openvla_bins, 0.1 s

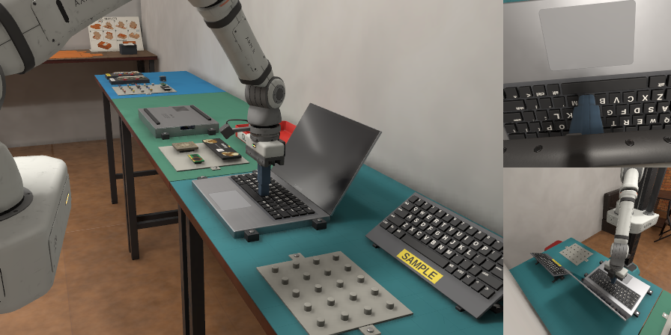R 28 51 1161, -1 95 31, -37 -29 88, 0. Base. Camera 1256, 1 -95 -32

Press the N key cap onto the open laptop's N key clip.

129 120 121 128 128 128 93 128 128 128
